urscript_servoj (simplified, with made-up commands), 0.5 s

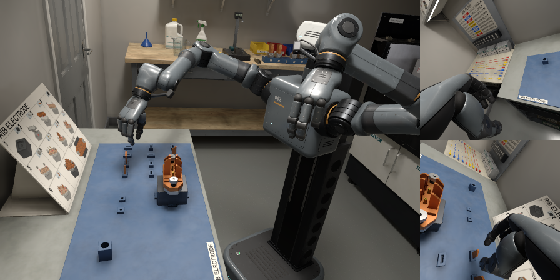R joints 98 65 -91 94 95 -48 19, 685 -149 150, 1 -4 -100, 85 53 -1, 12, tips 17 26 123, 25 66 125, 6 44 75, -13 40 66. L joints 139 106 -100 121 92 -97 64, 473 355 375, -1 0 -100, -88 -47 1, 35, tips 17 -21 124, 26 -72 125, 6 -72 124, -13 -40 67. Torso joints 583. Base. Camera 991 779 650, -49 -74 -45, -85 51 9
right: servoj([1.7179, 1.1426, -1.5853, 1.6419, 1.6542, -0.8421, 0.3254])
right: rq_move(224)
right: set_thumb([0.017, 0.026, 0.123])
right: set_index([0.025, 0.066, 0.125])
right: set_middle([0.006, 0.044, 0.075])
right: set_ring([-0.013, 0.040, 0.066])
left: servoj([2.4262, 1.8447, -1.7419, 2.1033, 1.6140, -1.6992, 1.1193])
left: rq_move(163)
left: set_thumb([0.017, -0.021, 0.124])
left: set_index([0.026, -0.072, 0.125])
left: set_middle([0.006, -0.072, 0.124])
left: set_ring([-0.013, -0.040, 0.067])
set_torso([0.583])
set_base([0.000, 0.000, 0.0000])

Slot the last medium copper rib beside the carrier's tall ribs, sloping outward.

right: servoj([1.5119, 1.0634, -1.4229, 1.3255, 1.9743, -0.9427, -0.4129])
right: rq_move(223)
right: set_thumb([0.016, 0.026, 0.123])
left: servoj([2.4269, 1.8461, -1.7414, 2.1038, 1.6142, -1.7005, 1.1186])
left: set_thumb([0.017, -0.021, 0.123])
set_base([0.000, 0.000, -0.0001])
